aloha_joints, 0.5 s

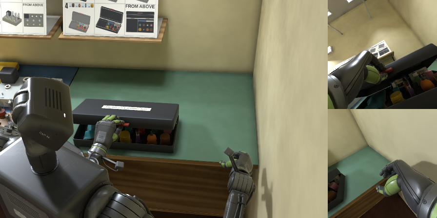R joints 17 41 -10 100 58 -45 52, 567 -243 907, 30 76 -57, 93 -36 1, 32, tips 15 23 124, 21 71 125, 4 71 125, -13 71 121, -28 73 109. L joints 53 41 -101 124 -56 -108 102, 469 165 958, 91 19 -37, -34 -17 -92, 3, tips 15 -34 125, 21 -52 126, 4 -53 125, -13 -55 121, -28 -49 109. Torso joints 401. Base. Camera -350 -648 1953, 62 46 -63, 57 -82 -4
[0.926, 0.708, -1.765, 2.164, -0.980, -1.883, 1.783, 0.03, 0.015, -0.034, 0.125, 0.021, -0.052, 0.126, 0.004, -0.053, 0.125, -0.013, -0.055, 0.121, -0.028, -0.049, 0.109, 0.294, 0.708, -0.182, 1.750, 1.008, -0.792, 0.914, 0.34, 0.015, 0.023, 0.124, 0.021, 0.071, 0.125, 0.004, 0.071, 0.125, -0.013, 0.071, 0.121, -0.028, 0.073, 0.109, 0.401, 0.000, 0.000, 0.000]

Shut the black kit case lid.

[0.733, 0.657, -1.721, 1.964, -1.275, -1.849, 1.822, 0.00, 0.016, -0.042, 0.123, 0.020, -0.048, 0.124, 0.004, -0.050, 0.124, -0.013, -0.055, 0.121, -0.027, -0.049, 0.109, 0.294, 0.708, -0.182, 1.750, 1.008, -0.793, 0.915, 0.34, 0.015, 0.023, 0.124, 0.021, 0.070, 0.125, 0.004, 0.071, 0.125, -0.013, 0.070, 0.121, -0.028, 0.072, 0.109, 0.400, 0.000, 0.000, 0.000]
